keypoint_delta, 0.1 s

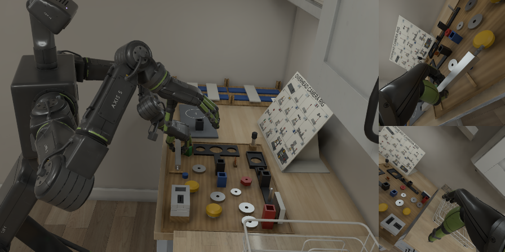R 24 415 808, 17 99 3, 97 -17 17, 96, tips 15 -12 123, 21 106 124, 4 106 125, -13 107 122, -28 104 102. L -2 708 1172, 0 94 35, -100 0 -1, 14, tips 15 -30 124, 24 -59 125, 6 -60 125, -10 -41 58, -22 -41 52. Base. Camera 1667, 3 46 89, 100 -5 0

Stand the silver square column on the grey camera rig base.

R500500500 L500500500514499500486499500t503475490i497515495m499512494r500500500l500500500
